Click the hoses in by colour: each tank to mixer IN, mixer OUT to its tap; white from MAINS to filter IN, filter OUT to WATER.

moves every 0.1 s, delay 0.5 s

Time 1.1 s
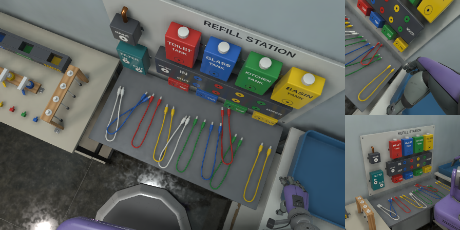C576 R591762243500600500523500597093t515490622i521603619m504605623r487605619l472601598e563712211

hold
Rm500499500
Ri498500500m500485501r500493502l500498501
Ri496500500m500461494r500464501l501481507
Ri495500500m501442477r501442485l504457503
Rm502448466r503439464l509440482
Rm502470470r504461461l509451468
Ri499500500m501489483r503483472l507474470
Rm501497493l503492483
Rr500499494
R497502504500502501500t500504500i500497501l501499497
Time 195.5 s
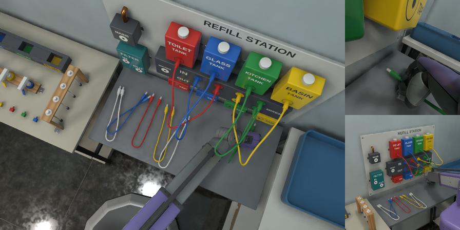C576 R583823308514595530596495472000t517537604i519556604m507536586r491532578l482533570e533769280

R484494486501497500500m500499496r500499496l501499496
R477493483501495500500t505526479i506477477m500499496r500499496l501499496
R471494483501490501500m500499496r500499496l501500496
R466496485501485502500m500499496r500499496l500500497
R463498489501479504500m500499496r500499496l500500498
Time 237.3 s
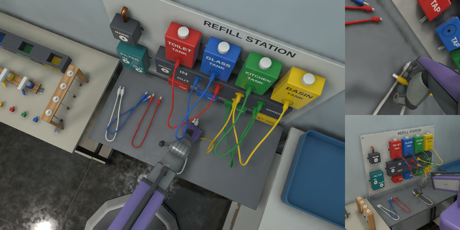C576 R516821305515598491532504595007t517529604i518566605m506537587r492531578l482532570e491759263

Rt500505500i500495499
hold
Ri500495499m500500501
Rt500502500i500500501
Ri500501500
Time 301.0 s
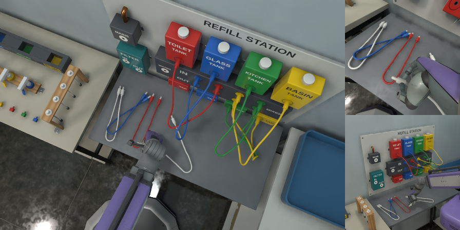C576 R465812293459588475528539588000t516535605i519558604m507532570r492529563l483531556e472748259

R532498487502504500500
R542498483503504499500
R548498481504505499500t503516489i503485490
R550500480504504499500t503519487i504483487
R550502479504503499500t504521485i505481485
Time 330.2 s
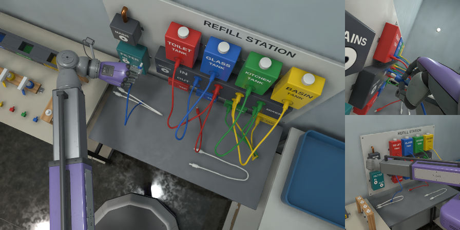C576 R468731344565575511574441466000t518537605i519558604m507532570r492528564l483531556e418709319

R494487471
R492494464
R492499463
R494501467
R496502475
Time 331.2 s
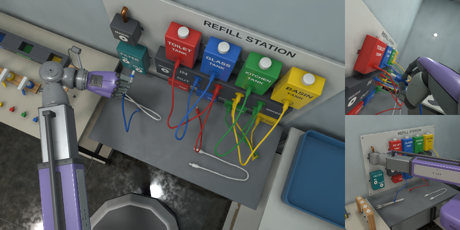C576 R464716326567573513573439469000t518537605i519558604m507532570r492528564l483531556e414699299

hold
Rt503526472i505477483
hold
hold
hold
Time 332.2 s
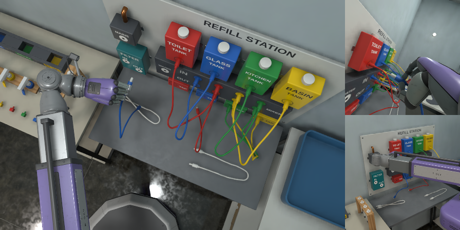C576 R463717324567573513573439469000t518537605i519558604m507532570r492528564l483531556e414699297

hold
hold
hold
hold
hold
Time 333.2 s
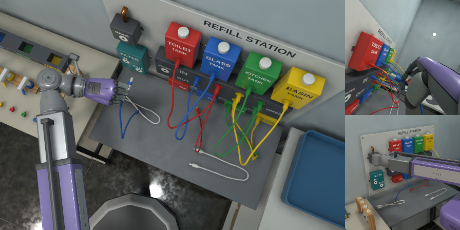C576 R463717324567573513573439469000t518537605i519558604m507532570r492528564l483531556e414699297

hold
hold
hold
hold
hold
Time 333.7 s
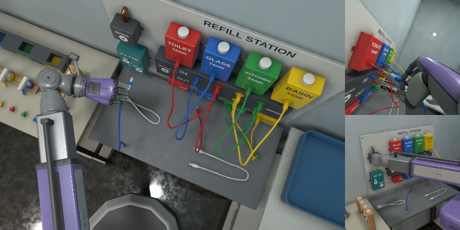C576 R463717324567573513573439469000t518537605i519558604m507532570r492528564l483531556e414699297

hold
hold
hold
hold
hold
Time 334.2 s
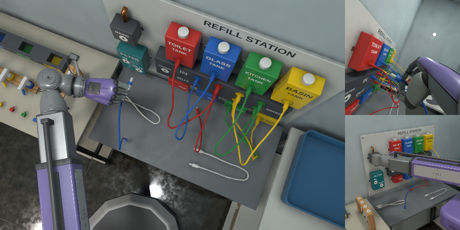C576 R463717324567573513573439469000t518536605i519558604m507532570r492528564l483531556e414699297

hold
hold
hold
hold
Ri505478485
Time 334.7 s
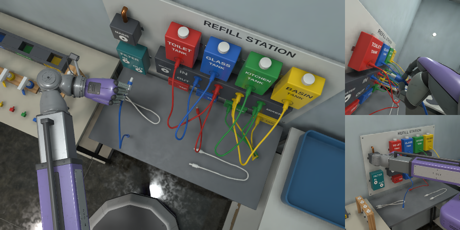C576 R463717324567573513573439469000t518536605i519558604m507532570r492528564l483531556e414699297

hold
hold
hold
hold
hold
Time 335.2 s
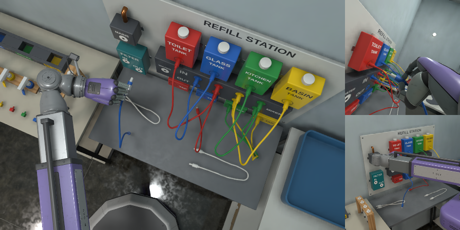C576 R463717324567573513573439469000t518536605i519558604m507532570r492528564l483531556e414699297

hold
hold
hold
hold
hold
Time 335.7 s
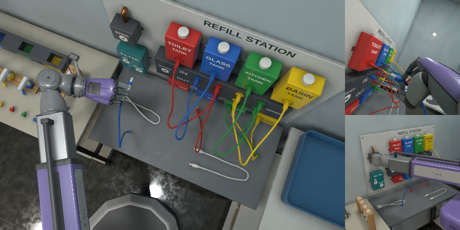C576 R463717324567573513573439469000t518536605i519558604m507532570r492528564l483531556e414699297

hold
hold
R501505497
R502512496
R503524494
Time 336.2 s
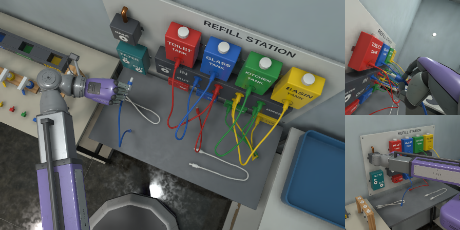C576 R463717324567573513573439469000t518536605i519558604m507532570r492528564l483531556e414699297

R504535492
R504546490
R504553488499500499500
R506557488499500498500
R507558487498500497500
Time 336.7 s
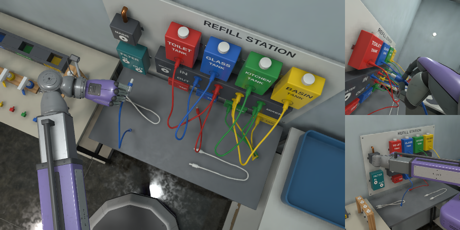C576 R463720323567573513573438469000t518536605i519558604m507532570r492528564l483531556e414703296

R509558487498501496500
R511559486497500495500
R517555485498500496500
R524551484498500496500
R533543484498500497500
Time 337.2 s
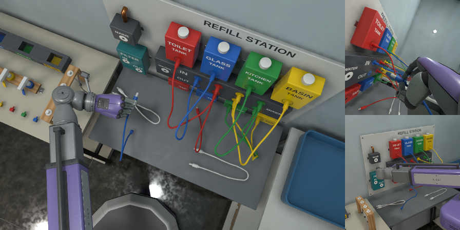C576 R465745318569571512571436470000t518536605i519558604m507532570r492528564l483531556e415727292

R541535485498500497500
R548525488497500495500
R551517494496501491500
R551506503494501486500
R547496512492500481500
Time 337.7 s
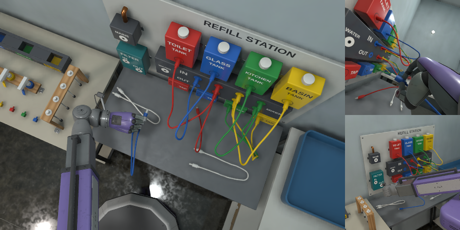C576 R474773311576565510565429472000t518536605i519558604m507532570r492528564l483531556e423754286

R542487522491499477500
R535481529490499476500
R529475533490500475500
R523472534490500476500
R516471532492500479500
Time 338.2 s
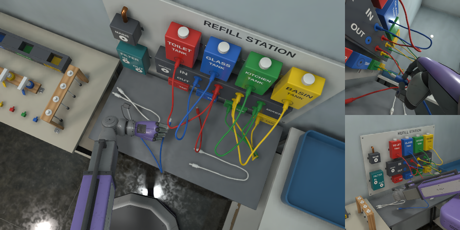C576 R498783308585553505552418478000t518536605i519558604m507532570r492528564l483531556e442769287

R512471530493500482500
R510474525495500487500
R508480521497499492500
R506488514499499496500
R503494508
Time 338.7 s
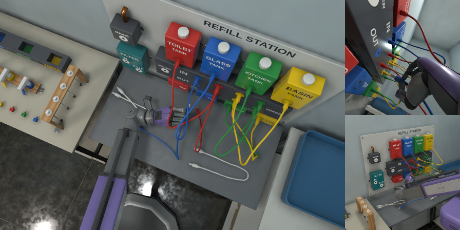C576 R514771323599516499516402494000t518536605i519558604m507532570r492528564l483531556e458778301

hold
R500498501
hold
hold
hold
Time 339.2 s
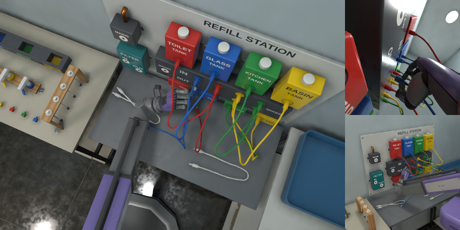C576 R518762333600500498500400500000t518536605i519558604m507532570r492528564l483531556e464777309

hold
hold
hold
R500499499497503501500
R499500500495506502500
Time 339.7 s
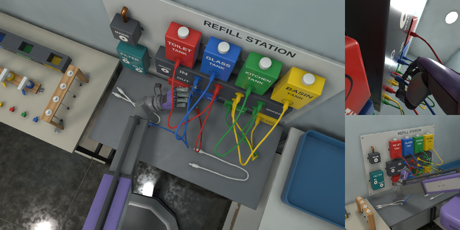C576 R518761334600500499500400500000t518536605i519558604m507532570r492528564l483531556e464777309

R499500501493508502500
R500501502493507502500
R502500504496505502500
R503499506
R503499507
R503499506
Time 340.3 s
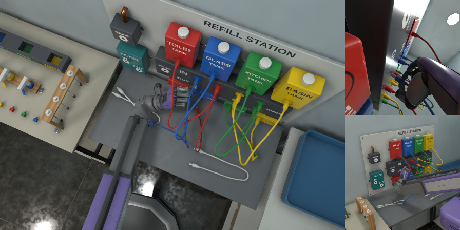C576 R518761334600501493502400504000t518536605i519558604m507532570r492528564l483531556e463776311

R504499506
R504500505
hold
hold
R503500502
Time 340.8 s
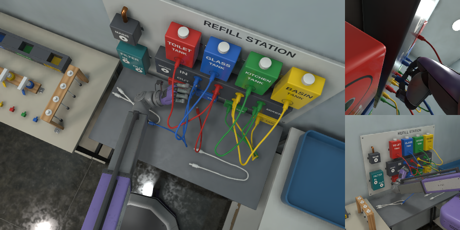C576 R518762337599503487504400509000t517536605i519558604m507532570r492528564l483531556e463776315

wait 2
Rt503517487i503488494r500500499
Rt500501500i500501500r500501500
Rt500499500r499500500
Rr500500499
Rt501498500i500500499r500500499
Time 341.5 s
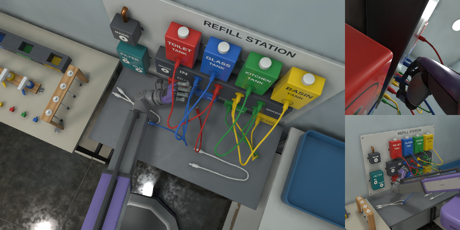C576 R519761337599503488504400509000t516537604i519558604m507532570r492528564l483531556e463776315

Ri500501500
Rt500494501i499505501m500500501r500500501l500500501
Rt500493499i499506501m500500506r500500503l499500505
Rt501494500m500502511r499502509l499501511
Rt501500499i500501500m500502508
R500499499500499500500m500501504r500501505l500500504
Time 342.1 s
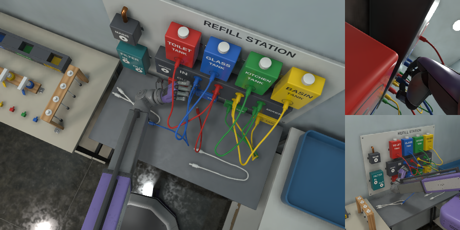C576 R519762338599503488504400509000t516535605i519560604m507532570r492528565l483531556e464776316

R501499498502496499500m500501503r500501503l500501502
R501499497504493499500r500501503l500501502
R502500497506490498500m499501503r500501503l500501505
R502500497506489498500m499501503
R502500497505491498500m500501503r500500501
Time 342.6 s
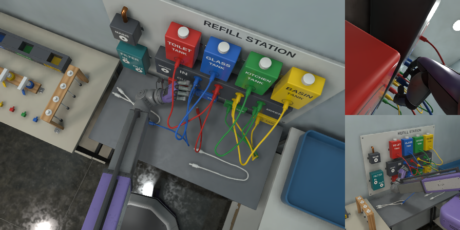C576 R519762338599503488504400509006t517529605i518566605m507534579r491530574l482531565e464776316

R501499497503494499500m500501503
Rm500501503
Rm500501502
hold
Rm500501501
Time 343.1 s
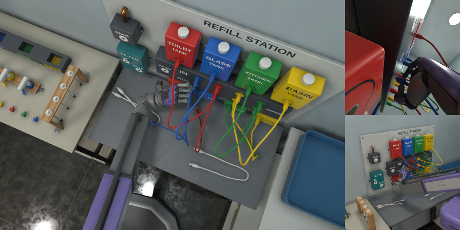C576 R520762338600500502500400502004t517530604i518565605m506534583r492531578l482532570e465777310

Rt500502500i500498500
Rt500505500i500495499
hold
Ri501495499
Rt501497500i501495499
Rt501503497i501495497m500500499r500500499
Rt502514491i503486490m500499496r500499496l501500498
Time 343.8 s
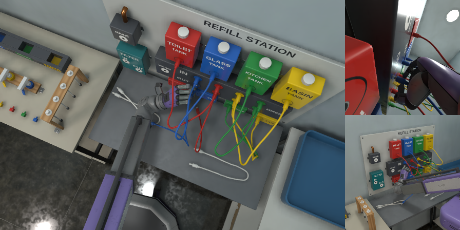C576 R520762338600500506500400500004t517531604i518564605m507536587r492531578l482532570e466778309

Rt503525484i505479482m500498496l501499496
R500499500t504527482i506477480m500498496r500499496l502499496
R501499501501500500500t504527481i506477480m500498496r500499496l502499496
R502499503502499499500m500498496r500499496l501500496
R504499506504499499500i506478481m500499496r500499496l501499496
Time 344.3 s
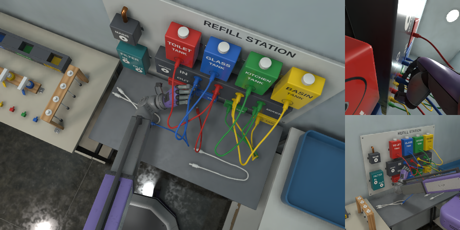C576 R520762338600500506500400500000t518533604i519559604m507536586r492531578l482532570e466778309

R505500508505498498500m500499496r500499496l501499496
R506500510505498498500t506527479m500499496r500499496l501500496
R507501512504498498500t506526479m500499496r500499496
R507501511503499499500t507526478m500499496r500499496
R506501508502500499500m500499496r500500496l500500498
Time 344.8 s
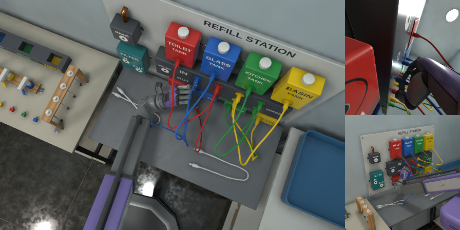C576 R520762338600499506499400498000t517535604i519557602m507533580r492530572l483531563e466778311

hold
Rm500500497r500500497
R507499508499500501500
R506498507498500501500
R505498505497500501500
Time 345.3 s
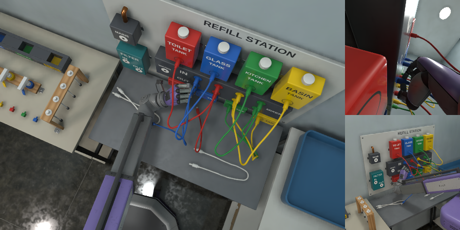C576 R520762340599495509496400491000t513536604i519557602m507532574r492528567l484531558e468780314

R504498503496501501500
R503498500496501502500
R502499498497501502500
R503499498
R503499499
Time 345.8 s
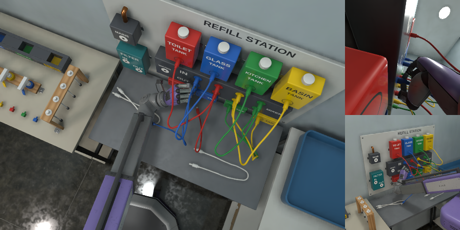C576 R520762340599496509496400492000t513537604i519558602m507532570r492528565l483530556e467780313

hold
hold
Rt503515491i503487492
Rt499500500i500500501r500500499
Rt500499500i500501500r500500499
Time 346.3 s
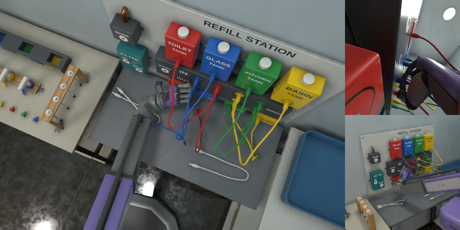C576 R520762340600498509498400496000t515536605i519558602m507532570r492528565l483530556e467778311

Rr499500500
Rt501499499i500500499r499500500
Rt501499499i500501500r500500499
Rt501495499i499504501m500500501r501500500l500500501
Rt501493499i498508503m500500506r500500503l499500505
Rt502493500i498508503m500502510r499502507l500499507
Rt502498500i499504502m500502507r499502507l499501509
R498499499i500500501m499503509r500501506l500501505
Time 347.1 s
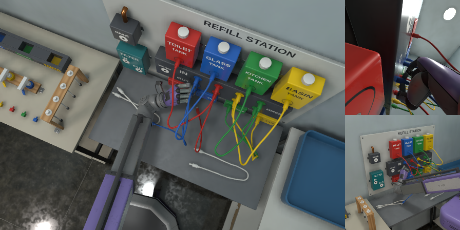C576 R520762340600498509498400496000t515534605i519560602m507532570r492528565l483530556e467778311

R494499499i500498500r500501504l500501503
R487499498m500503506r499502505l500501502
R479500495m500501503r499502504l500502505
R475501493498499503500m500501502
R477503490495498509500r500500501l500501504
